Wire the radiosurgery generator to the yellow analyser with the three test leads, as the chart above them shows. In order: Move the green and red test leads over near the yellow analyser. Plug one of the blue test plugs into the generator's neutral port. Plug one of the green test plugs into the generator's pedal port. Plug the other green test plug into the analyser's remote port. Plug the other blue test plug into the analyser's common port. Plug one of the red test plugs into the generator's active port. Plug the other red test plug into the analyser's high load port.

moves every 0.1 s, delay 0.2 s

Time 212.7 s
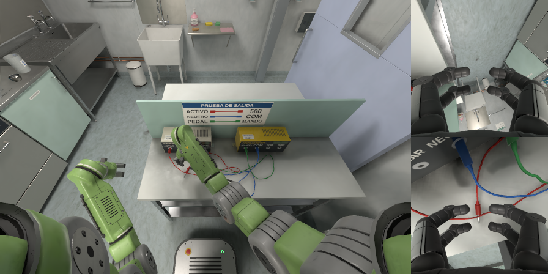C552 R478692349501600500593500463030t518477630i518523630m482523631r482477631e521633284 L392667331469582548405469492030t518523631i518477630m482477631r482523631e451649242 E500552

hold
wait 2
R501499499
R502499499
hold
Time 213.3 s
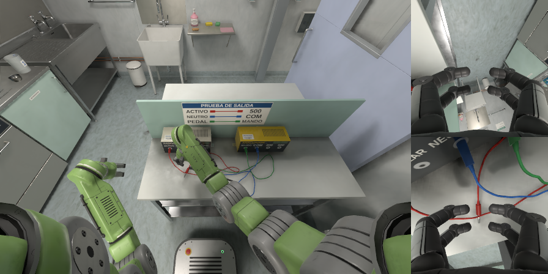C552 R477693349500600500593500463030t518477630i518523630m482523631r482477631e521633285 L392667331469582548405469492030t518523631i518477630m482477631r482523631e451649243 E500552

hold
hold
R501510501t500503500i500497500m500497500r500503500
R501521503t500506498i500492497m500491497r500508497
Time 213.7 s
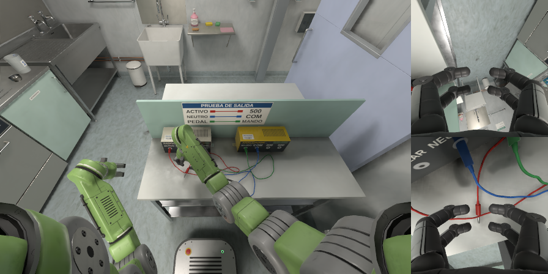C552 R478693349500600500593500463030t518477630i518523630m482523631r482477631e521633285 L392667331469582548405469492030t518523631i518477630m482477631r482523631e451649243 E500552

R501527503500500500500t500503500i500498500m500498500r500502500
R501527503t500505498i500492497m500492496r500508496
R501523501t500499501i500502501m500502501r500498501
R501517499i500502501
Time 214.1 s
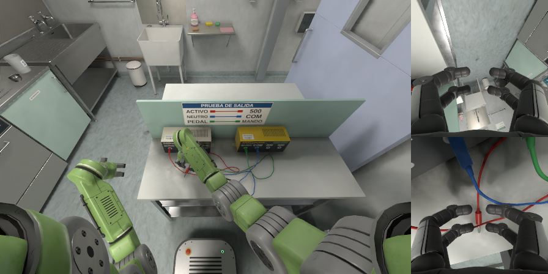C552 R478702350500600500593500463021t518481630i518519629m482518630r482481629e521633286 L392667331469582548405469492030t518523631i518477630m482477631r482523631e451649243 E500552

R501508498
R501502499
Rt500499501i500501501r500499501
R501500499t500502501i500498501m500498501r500502501
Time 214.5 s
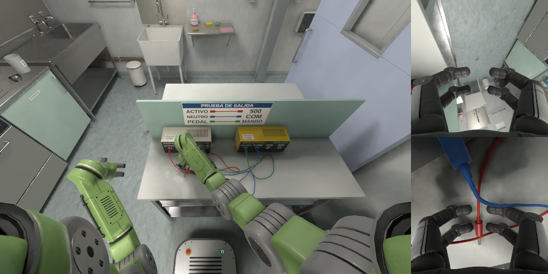C552 R478708351500600500593500463023t518481630i518520630m482519630r482481630e520633287 L392667331469582549405469492030t518523631i518477630m482477631r482523631e451649243 E500552

Rt500505501i500496501m500496501r500504501
hold
Rt500504500i500495500m500495500r500505500
Rt500503500i500495500m500495500r500505500
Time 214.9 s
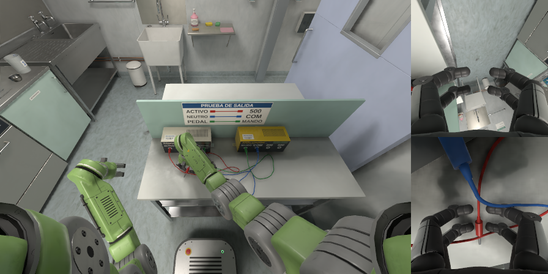C552 R478708351500600500593500463018t518484631i518518630m482517630r482483630e520633287 L392667331469582548405469492030t518523631i518477630m482477631r482523631e451649243 E500552

Ri500495500m500495500r500505500
Rt500503500i500495500m500500501r500500501
Rt500503500i500495500m500501500r500499500
Rt500504500i500495500
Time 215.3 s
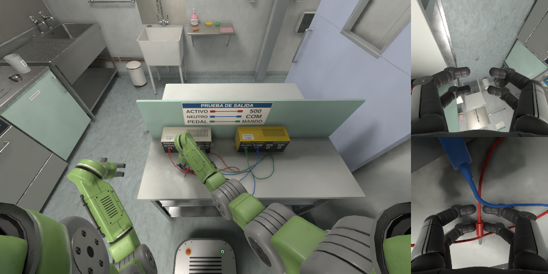C552 R478708351500600500593500463009t518488631i518512630m482513631r482486631e520633287 L392667331469582549405469492030t518523631i518477630m482477631r482523631e451649243 E500552

Rt500504500i500495500
Rt500504500i500495500
Ri500495500
Rt500500499i500499499m500499499r500501499
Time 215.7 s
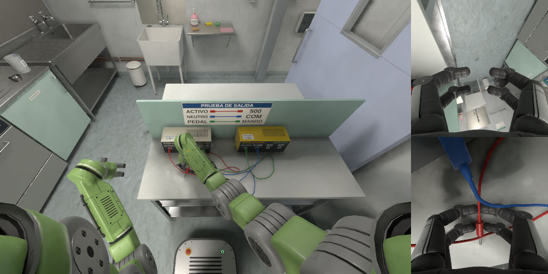C552 R478708351500600500593500463001t518491631i518508631m482514630r482485630e520633287 L392667331469582549405469492030t518523631i518477630m482477631r482523631e451649243 E500552

Rt500509493i500484489m500484491r500516491
Rt500518485i500473477m500472480r500528480
Rt500524479i500466466m500467470r500533470
Rt500523481i500468469m500468471r500532472
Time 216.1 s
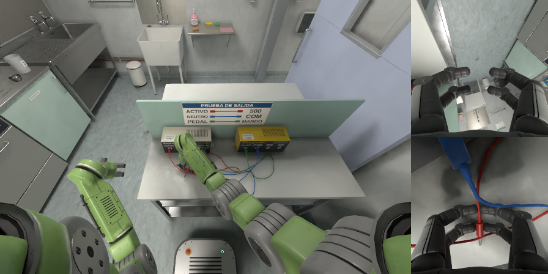C552 R478708351500600500593500463000t518492630i518507630m482512629r482488629e520633287 L392667331469582548405469492030t518523631i518477630m482477631r482523631e451649243 E500552

Rt500519485i500470473m500468473
Rt500519485r500532475
hold
Ri500470472m500468474
Rr500532474
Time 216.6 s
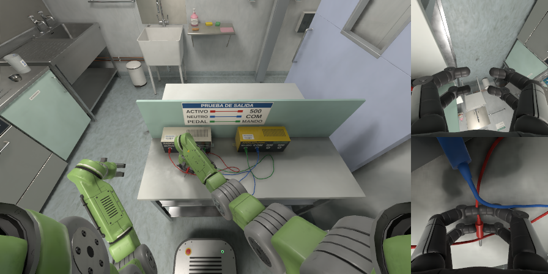C552 R478708351500600500593500463000t519496627i518504628m482511628r482488627e520633287 L392667331469582549405469492030t518523631i518477630m482477631r482523631e451649243 E500552

R501492498i500469471
R500481497
R500471496
R500465496t500520484
R505465496499503499500
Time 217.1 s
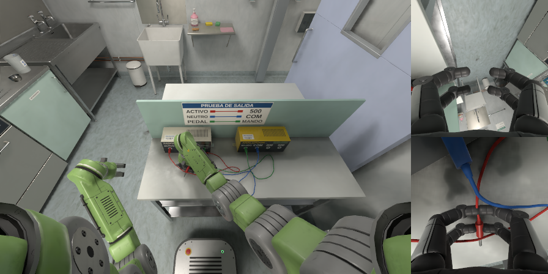C552 R478704350500600500593500463000t519496627i518504628m482511628r482488628e521634286 L392667331469582548405469492030t518523631i518477630m482477631r482523631e451649242 E500552

R513468496499508499500
R522478498500513500500
R529490499500516500500
R532497499499518500500
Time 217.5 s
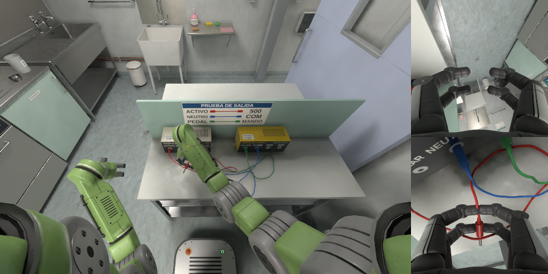C552 R480690349500600500591500458000t519496627i518505628m482511628r482488628e522633284 L392667331469582549405469492030t518523631i518477630m482477631r482523631e451649243 E500552

R532498499499519500500
R532499499500519499500
R532499499500519499500
R533499499500519500500
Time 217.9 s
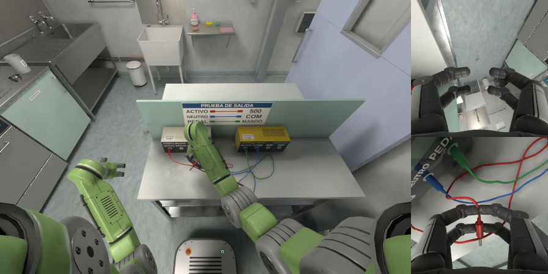C552 R494687349500600500575500434000t519496627i518505628m482511628r482488628e530637280 L392667331469582549405469492030t518523631i518477630m482477631r482523631e451649243 E500552

R532498500500519500500
R532498500500519499500
R532499499499519499500
R532499499499519500500
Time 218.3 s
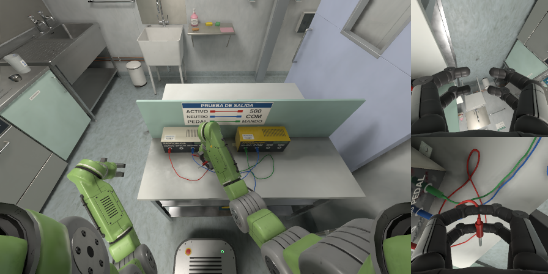C552 R506687349500600500556501417000t519496627i518505628m482511628r482488628e535638278 L392667331469582549405469492030t518523631i518477630m482477631r482523631e451649243 E500552

R532499499500519500500
R532499499500518499500
R532499499500518499500
R532500500500519500500
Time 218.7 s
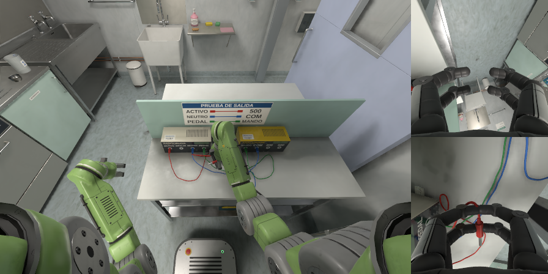C552 R519687349500600500530500405000t519496627i518505628m482511628r482488628e540640276 L392667331469582548405469492030t518523631i518477630m482477631r482523631e451649243 E500552

R532500499500519500500
R532500499500519499500
R532500499500519499500
R532500499500519499500
